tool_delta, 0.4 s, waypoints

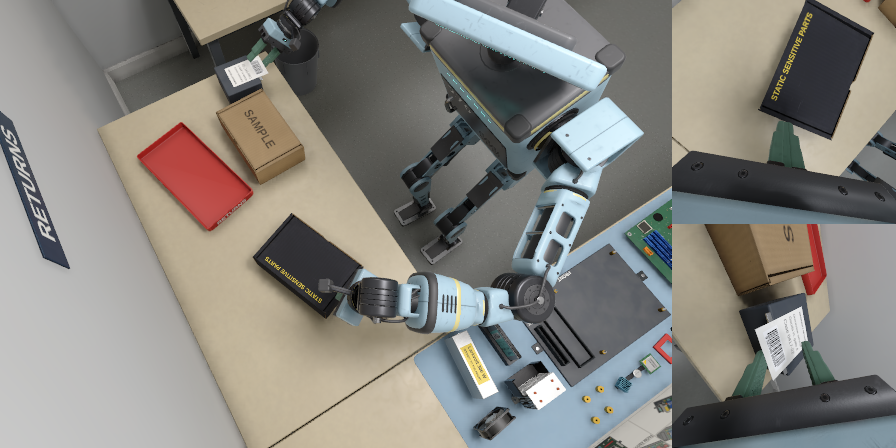R -237 1043 923, -72 59 -37, -53 -81 -26, 48. L 14 989 193, -32 93 19, 46 -3 89, 0. Base. Camera 1958, 0 94 35, 100 0 0

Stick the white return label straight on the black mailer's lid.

R500500500500500500452 B500500500
